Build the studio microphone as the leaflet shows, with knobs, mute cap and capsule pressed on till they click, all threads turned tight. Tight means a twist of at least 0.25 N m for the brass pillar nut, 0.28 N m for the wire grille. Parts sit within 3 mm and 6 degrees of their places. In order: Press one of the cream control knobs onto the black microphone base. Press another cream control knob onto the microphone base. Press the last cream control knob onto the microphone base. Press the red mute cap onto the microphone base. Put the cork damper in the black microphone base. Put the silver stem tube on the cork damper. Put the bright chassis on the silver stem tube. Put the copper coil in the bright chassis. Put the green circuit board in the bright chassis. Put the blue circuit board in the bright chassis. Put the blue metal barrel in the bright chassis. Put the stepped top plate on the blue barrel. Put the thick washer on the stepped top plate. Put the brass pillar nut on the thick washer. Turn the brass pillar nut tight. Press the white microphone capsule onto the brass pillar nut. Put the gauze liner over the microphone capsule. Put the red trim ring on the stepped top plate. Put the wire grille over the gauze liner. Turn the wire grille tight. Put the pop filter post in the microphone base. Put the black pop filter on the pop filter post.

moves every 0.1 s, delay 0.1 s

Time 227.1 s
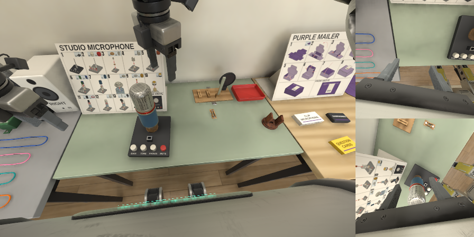C554 R490552334503600509570504428072e556497312 L406573299500600500599500484076e368523237 E494555

R551500532506479497500e541505494
R551500532505479497500e541507492
R551503532506479496500
R550508532506479496500
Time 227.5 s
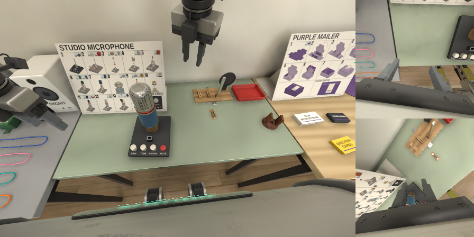C554 R513552348503598518589506454034e575499310 L406573299500600500599500484076e368523237 E494555

R547516530505481497500
R545524528505482497500
R542532526505483497500
R539537525505484498500
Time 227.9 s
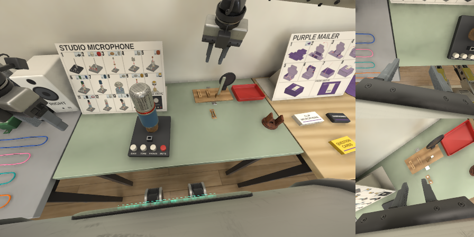C554 R533560360501596527598504482034e590506305 L406573299500600500599500484076e368523237 E494555

R536538523505485498500
R534536521505486497500e516516491
R527529517504488498500
R519520512502492499500
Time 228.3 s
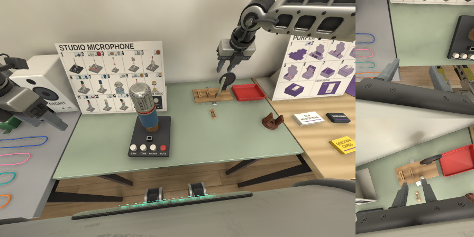C554 R547575369498595532600501502034e599515301 L406573299500600500599500484076e368523237 E494555

R510510506501496499500
hold
hold
hold
R499507500
